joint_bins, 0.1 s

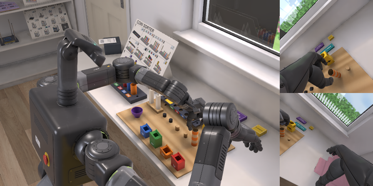R joints 94 85 -50 118 -94 90 -149, 419 -396 273, 0 0 -100, 100 0 0, 96, tips 15 -12 123, 21 106 124, 4 106 125, -13 107 122, -28 104 102. L joints 96 5 -84 89 50 -91 82, 540 -84 116, 0 0 -100, -100 0 0, 29, tips 15 -17 124, 16 -77 126, 6 -43 74, -10 -40 66, -21 -39 60. Torso joints 190. Base. Camera -201 -881 985, 43 72 -55, 85 -53 -3

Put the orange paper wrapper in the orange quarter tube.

128 128 128 128 128 128 128 255 128 128 128 128 128 128 128 128 128 128 128 128 128 128 128 128 128 128 127 128 128 128 78 128 128 128 128 128 128 128 128 128 128 128 128 128 128 128 128 128 128 128
